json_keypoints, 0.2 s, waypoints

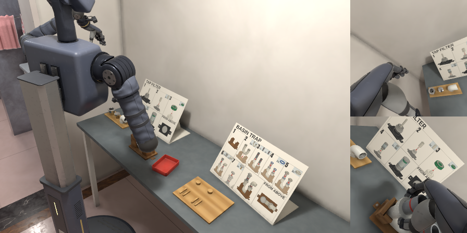R 394 -64 160, -1 2 -100, 100 -9 -1, 46, tips 16 14 124, 24 75 126, 7 76 125, -10 43 56, -22 42 51. L 483 273 546, 0 0 -100, -100 0 0, 96, tips 15 12 123, 21 -106 124, 4 -106 125, -13 -107 122, -28 -104 102. Base. Camera -703 -885 1001, 77 41 -50, 48 -87 3
{"right": {"points": [394.6, -66.0, 280.2, 360.8, -60.9, 160.4, 427.0, -66.9, 159.9], "thumb": [15.9, 14.1, 124.1], "index": [24.1, 74.6, 125.6], "middle": [6.7, 76.5, 125.0], "ring": [-10.0, 42.9, 56.0], "little": [-21.8, 41.6, 50.8]}, "left": {"points": [483.5, 273.2, 665.7, 425.5, 273.1, 545.7, 541.5, 273.1, 545.6], "thumb": [15.1, 12.0, 123.1], "index": [21.1, -105.7, 124.2], "middle": [4.0, -106.2, 125.3], "ring": [-12.5, -106.9, 121.5], "little": [-28.1, -104.4, 102.2]}, "base": [0.0, 0.0, 0.000]}

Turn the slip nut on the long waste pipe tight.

{"right": {"points": [394.2, -64.5, 279.2, 372.2, -51.2, 159.2, 416.1, -78.4, 159.3], "thumb": [16.3, 29.6, 122.1], "index": [22.9, 66.2, 124.0], "middle": [6.0, 67.4, 123.1], "ring": [-10.3, 42.3, 56.1], "little": [-21.4, 41.6, 50.7]}, "left": {"points": [484.4, 272.7, 665.5, 426.4, 272.6, 545.5, 542.4, 272.6, 545.4]}, "base": [-0.1, 0.0, 0.000]}
